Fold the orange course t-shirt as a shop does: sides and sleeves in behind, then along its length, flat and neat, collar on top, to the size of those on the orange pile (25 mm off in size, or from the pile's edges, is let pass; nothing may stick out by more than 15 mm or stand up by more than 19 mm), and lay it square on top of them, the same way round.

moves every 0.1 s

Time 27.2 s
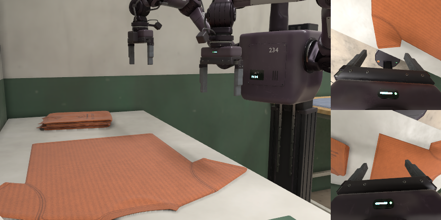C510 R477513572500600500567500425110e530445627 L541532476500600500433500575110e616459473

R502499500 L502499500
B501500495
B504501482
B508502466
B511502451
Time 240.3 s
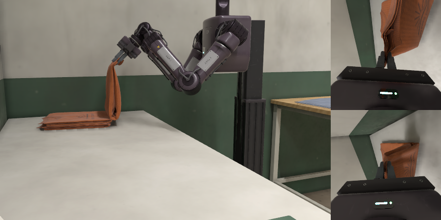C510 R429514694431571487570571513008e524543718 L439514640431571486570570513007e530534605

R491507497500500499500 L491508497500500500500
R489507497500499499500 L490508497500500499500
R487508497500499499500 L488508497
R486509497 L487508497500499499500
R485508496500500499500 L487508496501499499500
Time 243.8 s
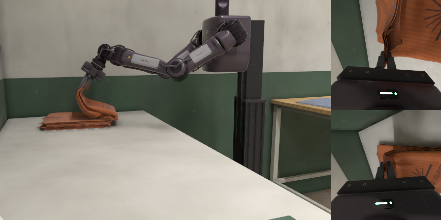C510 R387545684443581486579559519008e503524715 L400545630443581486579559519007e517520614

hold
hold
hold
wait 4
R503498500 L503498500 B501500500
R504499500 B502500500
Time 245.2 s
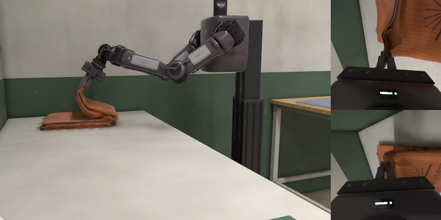C510 R387545684443581486579559519008e503526716 L400544630443581486579559519007e516522612

R509499501 L509499501 B507500500
R509499501 L510499501 B508500500
R509499501 L510500501 B509500500
R511499501 L511499501 B510500500
R512500501 L511500501 B510500500
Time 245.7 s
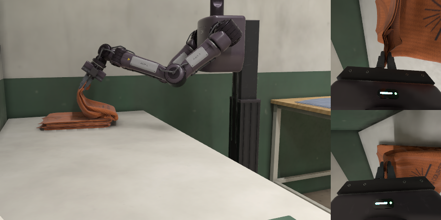C510 R387544684443581486578559519008e501530715 L400545630443581486579559519007e515526610

R512499502 L512499502 B510500500
R513499502 L514499502 B511500499
R514499502 L514499502 B512501499
R514499502 L513499501 B513501500
R514499501 L514500501 B514500500
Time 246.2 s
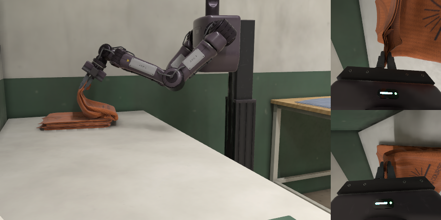C510 R388544684443581486578559519008e500535715 L401544630443581486579559519007e512530608

R515499501 L515499501 B514500500
R515500503 L516499502 B514500500
R516499503 L517499503 B514500500
R517498502 L517499503 B515500500
R517499502 L517499502 B516500500
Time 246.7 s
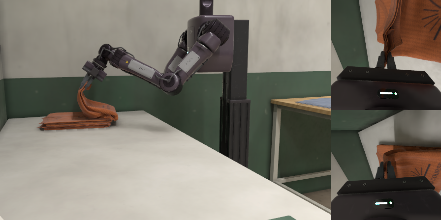C510 R388544684442581486578559519008e498540714 L401544631443581486579559519007e509535605

R517500502 L516500501 B516500500
R517500503 L517500502 B516500499
R517499503 L518499503 B516500499
R518498503 L518499503 B517500500
R518499502 L518499502 B517500500
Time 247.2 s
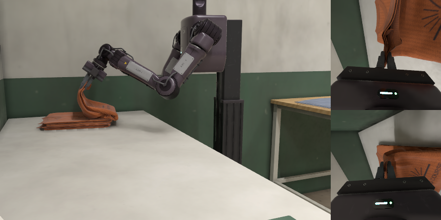C510 R388544685443581486578559519008e496544714 L401544631443581486579559519007e506539601

R518500502 L518500502 B517500500
R518500502 L518500502 B517501500
R518499503 L518499502 B517501500
R518499502 L518499502 B517500500
R518499503 L519499503 B517500500
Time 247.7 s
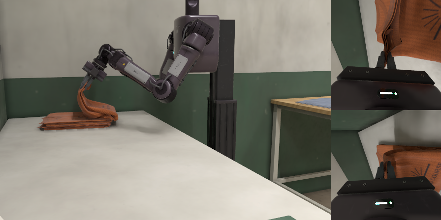C510 R388544684443581486578559519008e494548713 L401544630443581486579559519007e502542597

R518499503 L518499503 B517500499
R518499503 L518500503 B517500499
R518500502 L518499503 B517500500
R517500503 L518499502 B516500500
R517499502 L517500502 B516500500
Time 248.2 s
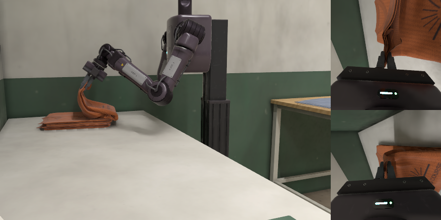C510 R388545685443581486579559519008e492551712 L402544631443581486579559519007e497545593

R517499502e510503504 L517500503e505501493 B516500500
R517499502e510503505 L516499502 B515500500
R516499503e510503503 L515499502 B515500500
R516499503e510502503 L516499502 B515501500
R515500502e509502502 L515499502 B514501499
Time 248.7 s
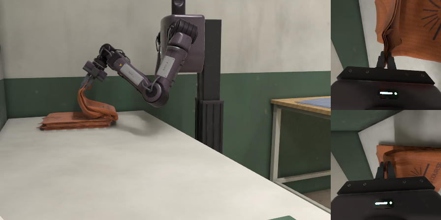C510 R389544685443581486579559518008e491553713 L402544631443581486579559519007e492545587

R514500502e509502502 L515500502 B513500499
R514499503e509502502 L515500502 B513500500
R513499503e508501502 L513499502 B513500500
R513500502e508501502 L512499502 B512500500
R512499501e508501502 L512500502 B511500500
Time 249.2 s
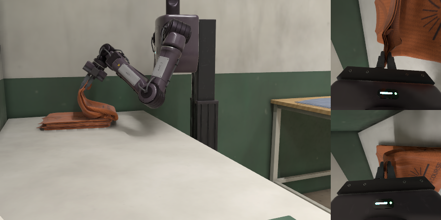C510 R389545685443581486579559518008e490554713 L402544631443581486579559519007e488546583

R512499501e507500502 L512500502 B510500500
R511499502e506500502 L511499501 B510500500
R510500502e506501502 L510499501 B509500500
R509500501e505501502 L509500502 B508500500
R508499501e505500502 L509500501 B507500500
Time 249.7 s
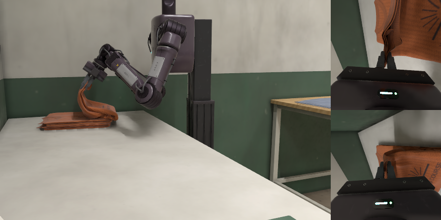C510 R389545685443581486579559518008e489555714 L402545631443581486579559519007e485546580

R508499501e504500501 L508499501 B507500500
R507499501e503500500 L507499501 B506500500
R506499501e503500501 L506499501 B505500500
R505499501e502500501 L505499501 B504500500
R505499501e501500500 L505499501 B503500500
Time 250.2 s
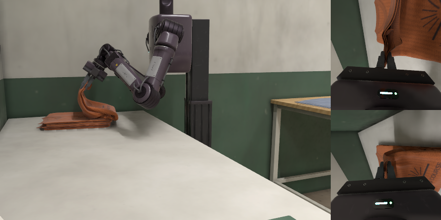C510 R389544685443581486579559518008e489555714 L402544631443581486579559519007e483546578

B502500500
R503499500 L503500500 B502500500
L502500500
hold
hold
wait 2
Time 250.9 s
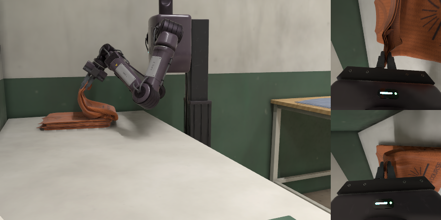C510 R389544685443581486579559518008e489555714 L402544631443581486579559519007e482546578

R498500499500500499500 L498500499500500499500
R496500498 L496501498
R494500498501500498500 L494501498501500498500
R493501498501500497500 L493501498501500497500
R492501498500500497500 L492501498500500497500
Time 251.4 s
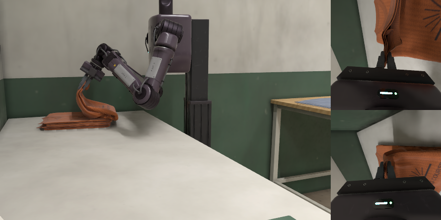C510 R386545684445583487581556519008e484554712 L399545630446583487581556519007e482547582

R491502498500500497500 L492501497500500498500
R491502497501500497500 L491502497501500497500
R491503497501500497500 L490503497501500497500
R490503497501500497500 L490503497501499497500
R489503497501500496500 L490503497501499496500
